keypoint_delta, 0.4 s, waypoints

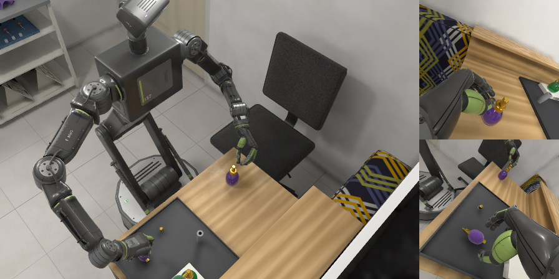R -221 1239 472, 0 100 -1, 73 1 69, 52, tips 15 13 124, 23 81 126, 6 80 125, -10 41 66, -22 39 60. L 151 1227 847, -43 51 -75, -87 -1 49, 0, tips 16 -41 124, 21 -57 125, 4 -56 125, -12 -54 120, -30 -63 112. Base. Camera 1332, 2 79 62, 100 -2 0

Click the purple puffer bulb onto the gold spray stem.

R502508503506501505493501493t501509499i500496500m500495499r500500500l501500499 L499500495495500504494500503t500500500i499505499m500503499r500502500l503506498 B500500500
